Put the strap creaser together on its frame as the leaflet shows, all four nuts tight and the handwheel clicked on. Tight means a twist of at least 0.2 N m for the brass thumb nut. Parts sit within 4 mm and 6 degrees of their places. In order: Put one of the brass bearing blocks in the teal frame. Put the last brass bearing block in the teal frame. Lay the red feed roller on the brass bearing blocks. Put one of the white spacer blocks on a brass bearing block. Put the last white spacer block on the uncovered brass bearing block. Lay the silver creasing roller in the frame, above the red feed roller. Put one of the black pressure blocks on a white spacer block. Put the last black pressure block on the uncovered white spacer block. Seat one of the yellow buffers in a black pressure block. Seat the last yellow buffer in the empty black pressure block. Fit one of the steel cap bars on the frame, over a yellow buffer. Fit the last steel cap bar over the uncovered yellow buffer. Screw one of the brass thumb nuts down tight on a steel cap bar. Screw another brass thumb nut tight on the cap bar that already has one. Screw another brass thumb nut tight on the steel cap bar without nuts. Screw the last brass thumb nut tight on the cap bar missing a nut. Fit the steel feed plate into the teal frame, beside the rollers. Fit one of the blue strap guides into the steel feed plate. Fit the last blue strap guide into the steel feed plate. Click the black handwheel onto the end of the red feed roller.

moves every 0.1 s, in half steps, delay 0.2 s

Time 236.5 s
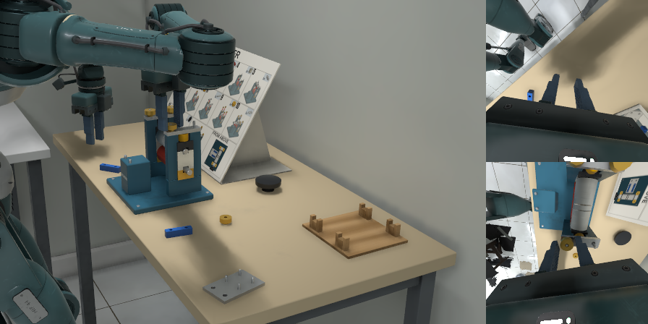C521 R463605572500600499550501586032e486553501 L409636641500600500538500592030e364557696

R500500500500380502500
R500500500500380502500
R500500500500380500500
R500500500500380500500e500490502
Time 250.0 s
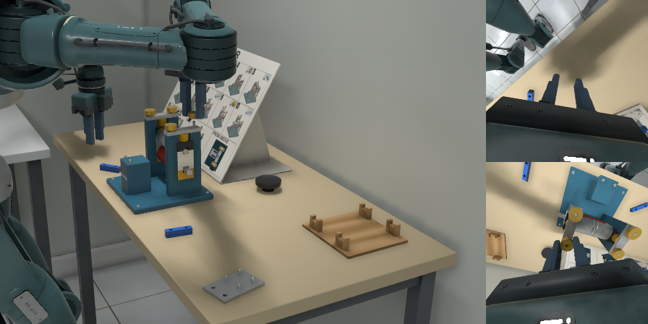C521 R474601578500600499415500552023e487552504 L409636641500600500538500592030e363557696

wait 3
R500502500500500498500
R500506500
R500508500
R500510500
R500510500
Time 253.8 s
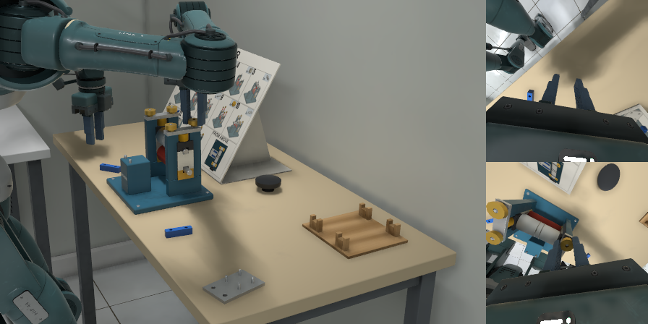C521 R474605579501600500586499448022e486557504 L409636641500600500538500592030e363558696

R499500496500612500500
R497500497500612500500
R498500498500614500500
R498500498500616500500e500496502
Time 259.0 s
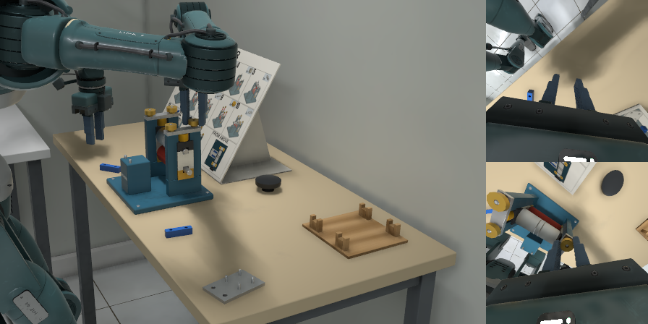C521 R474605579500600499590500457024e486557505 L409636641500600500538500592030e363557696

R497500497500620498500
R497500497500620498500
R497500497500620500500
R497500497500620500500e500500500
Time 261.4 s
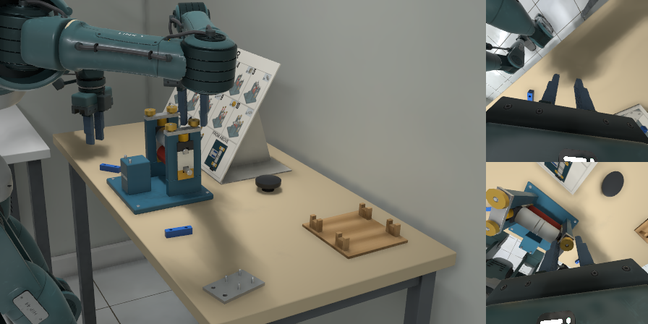C521 R474605578500600499600500502032e486556504 L409636641500600500538500592030e363557696

R500500500498380500500
R500500500500380500500
R500500500500380502500
R500500500498382502500
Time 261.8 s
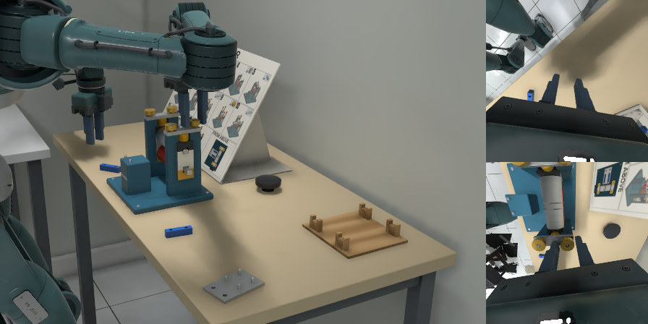C521 R474605578501600499569500572032e486555504 L409636641500600500538500592030e363557696

R500500500498380500500
R500500500500380500500
R500500500500378500500e500492500
R500500500498378500500
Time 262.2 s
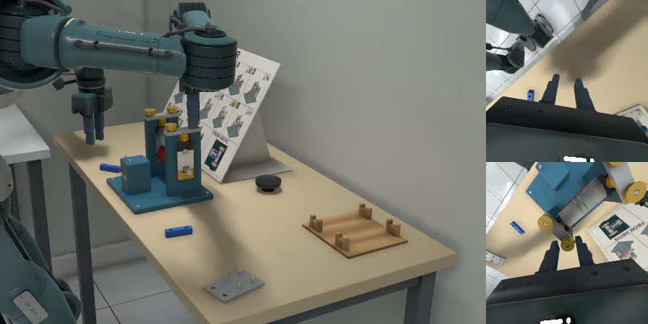C521 R474605578501600499478501598032e486555504 L409636641500600500538500592030e363557696

R500500500498378500500
R500500500498396500481
R500500500500480500500
R500500500502568500500
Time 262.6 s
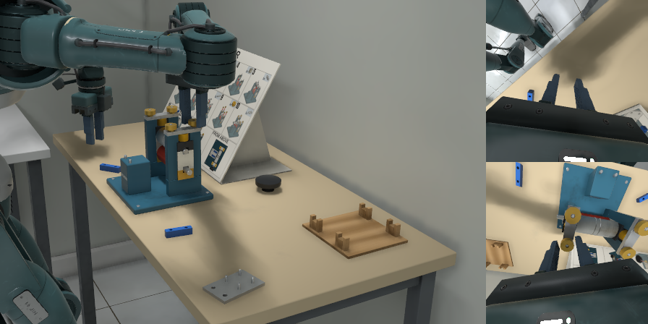C521 R474605578501600499416501554032e486554504 L409636641500600500538500592030e363557696

R500500500502612500500
R500500500500620500500e500498502
R500500500500620500500
R500500500502620500500
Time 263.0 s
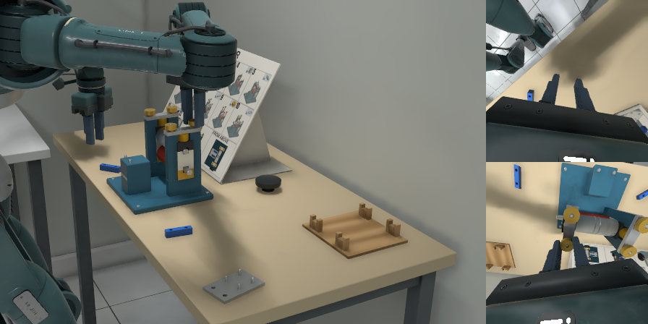C521 R474605578500600499440501580022e487555504 L409636641500600500538500592030e363557696

R502500498502620498500
R502500498502620498500
R502500498502622498500e500500498
R502500498502620500500
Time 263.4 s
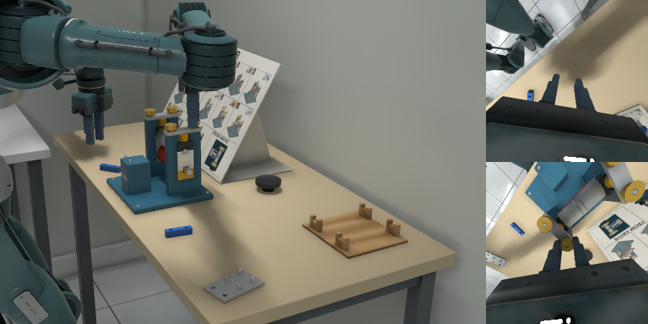C521 R474605579500600499524501597022e486556505 L409636641500600500538500592030e363557696

R502500498502620500500
R502500498502622498500
R499500496500622498500e500500500
R499500496500620498500
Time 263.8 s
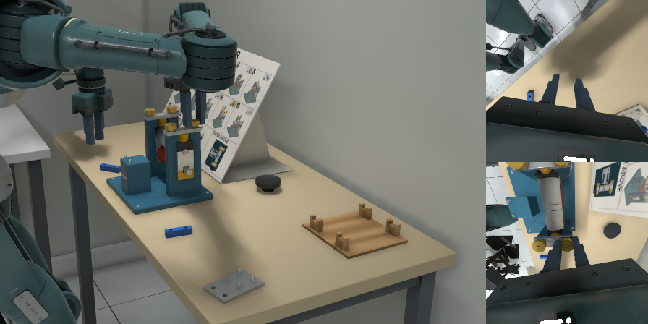C521 R474605579500600500585500553022e486556504 L409636641500600500538500592030e363557696

R499500496500620498500
R499500496500620498500
R499500496500620498500e500500500
R499500496500622498500
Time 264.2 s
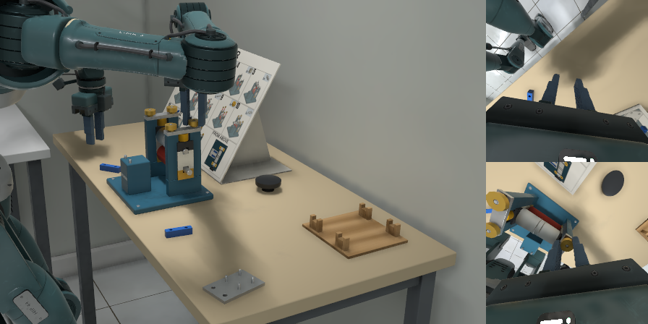C521 R474605579500600499591500458022e486557505 L409636641500600500538500592030e363557696

R499500496500622498500
R497500497500620498500
R497500497500620498500e500498502
R498500498500618500500
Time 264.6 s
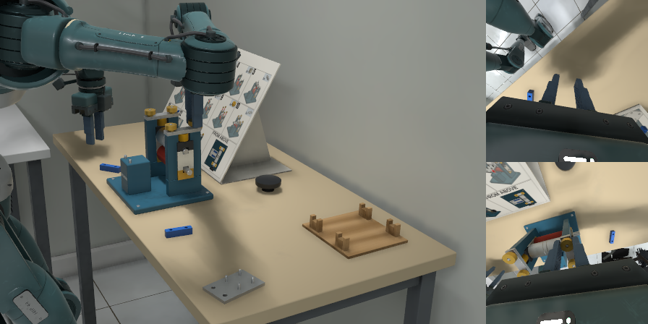C521 R475605579500600499524499403022e486558505 L409636641500600500538500592030e363557696

R498500498502620500500
R498500498502612500500
R498500498500570500500
R498500498500526500500
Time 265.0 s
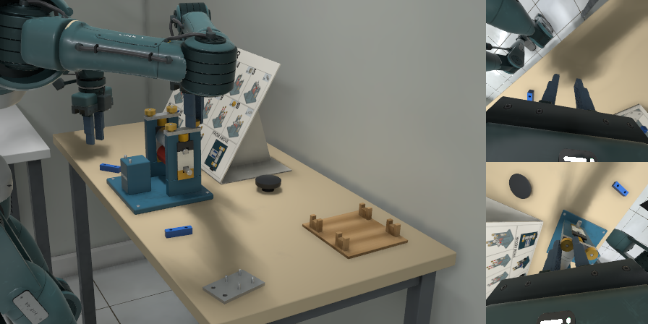C521 R474605578501600499440500420022e486558505 L409636641500600500538500592030e363557696

hold
hold
R498498498500450500514
R498498498500400500510
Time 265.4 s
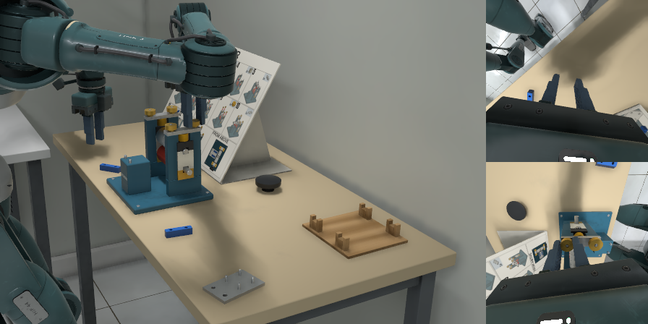C521 R474605578500600499425500434022e486558505 L409636641500600500538500592030e363557696

R500500500500380500500
R500500500500378500500e500492500
R500500500498380500500
R500500500498380500500
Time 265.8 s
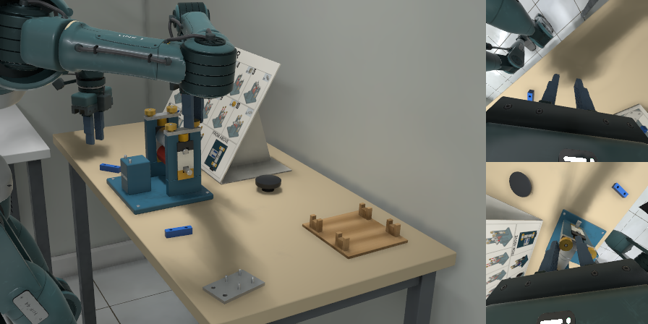C521 R474605578501600499483500401032e486558504 L409636641500600500538500592030e363557696

R500500500500380500500
R500500500500380500500
R500500500500380500500
R500500502498380500500
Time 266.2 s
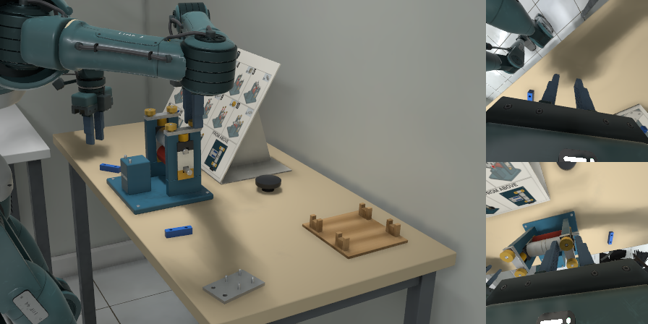C521 R474605578501600499566499425032e486557504 L409636641500600500538500592030e363557696

R500500500498380500500e502490498
R500500500498378500500
R500500500498378502500
R500500500498380502500
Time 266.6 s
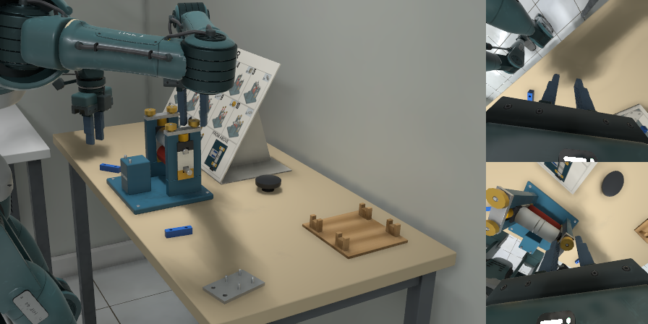C521 R474605578501600499600499503032e486556504 L409637641500600500538500592030e363558696

R500500500500380500500
R500500500500380500500
R500500500498380500500
R500500500498382500500
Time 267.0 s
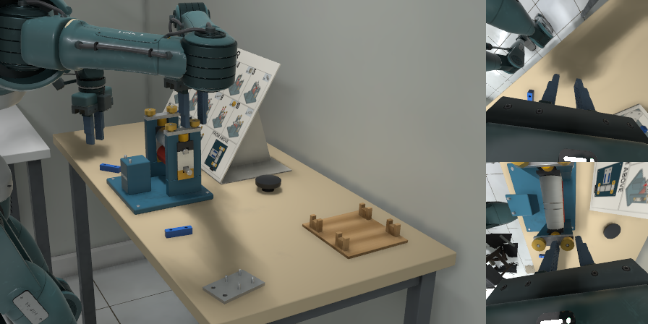C521 R474605578501600499561500579032e486556504 L409636641500600500538500592030e363558696

R500500500500382500500e500492498
R500500500500380502500
R500500500498380500500
R500500500498378500500
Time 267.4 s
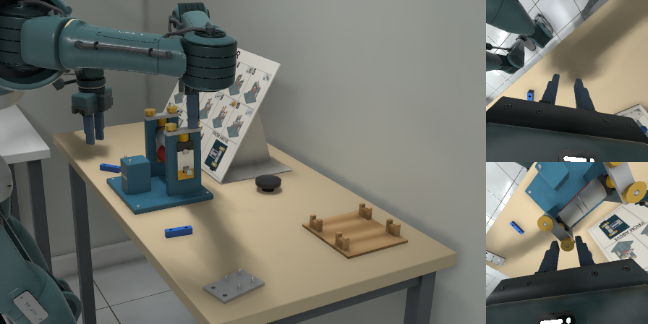C521 R474605578501600500479500598032e486555504 L409636641500600500538500592030e363557696

R500500500498378500500
R500500500498396500481
R500500500500478500500
R500500500502566500500e500498498
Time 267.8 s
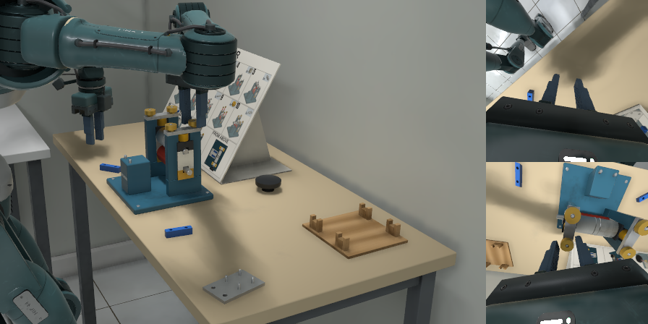C521 R474605578501600499411501546032e486555504 L409636641500600500538500592030e363557696

R500500500502612500500
R500500500500620500500
R500500500500620500500
R502500500502622500500
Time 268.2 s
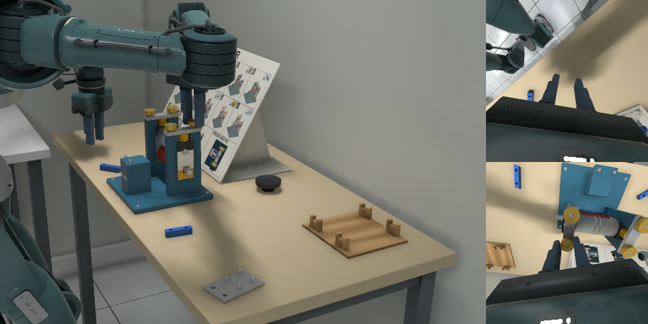C521 R474605578501600499432501573024e486554504 L409636641500600500538500592030e363557696

R502500500502622500500e500498498
R502500498502620500500
R502500498502620498500
R502500498502620498500
